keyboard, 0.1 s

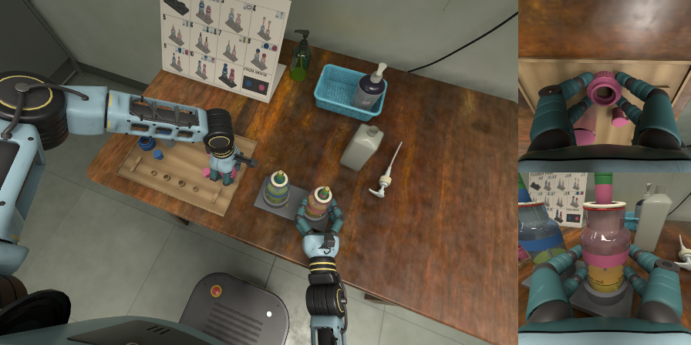R 153 637 195, 3 11 99, 100 1 -3, 51, tips 18 -32 130, 19 35 131, -19 35 131, -19 -33 131. L -86 683 313, 0 100 0, -36 0 -93, 27, tips 19 21 130, 19 -22 130, -19 -22 130, -19 22 131. Base. Camera 711, 1 91 41, 100 -1 0

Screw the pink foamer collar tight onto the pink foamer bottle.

R> x15 L> r16 x15 index 0 2 -1 middle 0 1 -1 ring 0 -1 -1
